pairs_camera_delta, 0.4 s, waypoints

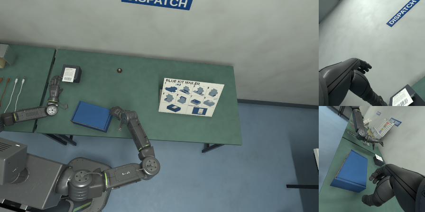R -278 66 1254, -19 30 93, -78 -62 4, 40, tips 13 13 105, 18 66 106, 3 66 105, -11 66 102, -23 68 92. L -660 -153 1324, -2 -63 78, -12 77 62, 81, tips 13 11 103, 18 -89 104, 3 -90 105, -10 -90 102, -23 -87 86. Base. Camera 2227, 12 -36 -93

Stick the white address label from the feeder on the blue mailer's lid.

R: position x=-7 y=+23 z=+59 grip=-1 thumb thumb_x=+0 thumb_y=+0 thumb_z=+0 index index_x=+0 index_y=-1 index_z=+0 middle middle_x=+0 middle_y=+0 middle_z=+0 ring ring_x=+0 ring_y=+0 ring_z=+0 | L: position x=-8 y=+23 z=+60 thumb thumb_x=+1 thumb_y=+0 thumb_z=+0 index index_x=+0 index_y=+1 index_z=+1 middle middle_x=+0 middle_y=+0 middle_z=+0 ring ring_x=+0 ring_y=+0 ring_z=+0 little little_x=+0 little_y=-1 little_z=+0 | base forward=+0 left=+0 turn_left=+0.0
